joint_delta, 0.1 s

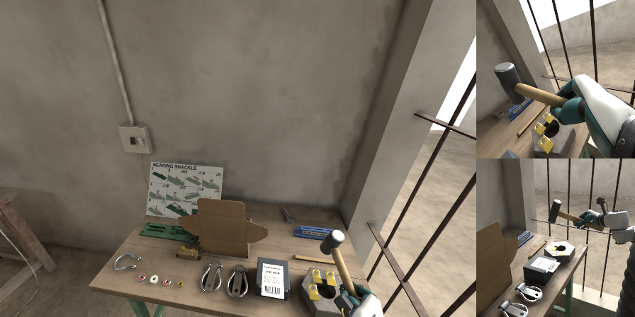R joints -40 19 126 -56 -63 147, 292 -402 215, 82 -19 -54, -13 -98 16, 0, tips 14 44 122, 18 56 125, 4 47 123, -12 49 121, -28 50 109. Torso joints 458. Base. Camera 78 -30 789, 85 -24 -47, -27 -96 0

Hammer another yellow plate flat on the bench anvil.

R497499492472513534500t504523489i501481492m500497498r500500500l501500500 B500500500
